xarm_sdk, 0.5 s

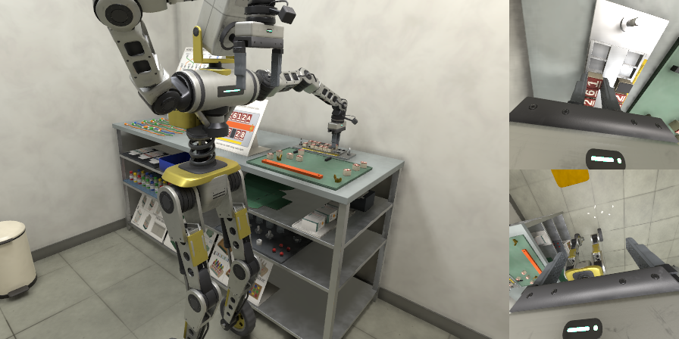R 364 -173 1267, 0 0 -100, 0 -100 0, 110. L 119 767 893, 0 0 -100, 1 -100 0, 25. Base. Camera 839 -754 1326, -60 73 -34, 76 64 2
right.set_servo_cartesian([364.4, -172.7, 1267.5, -180.0, 0.0, 0.0])
right.set_gripper_position(850)
left.set_servo_cartesian([119.4, 767.3, 892.7, 179.7, -0.2, 0.8])
left.set_gripper_position(192)
base.move(0.0, 0.0, 0.0)

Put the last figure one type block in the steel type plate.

right.set_servo_cartesian([364.5, -172.6, 1267.5, -180.0, 0.0, 0.0])
left.set_servo_cartesian([119.3, 767.5, 886.4, 179.8, -0.1, 0.8])
left.set_gripper_position(308)
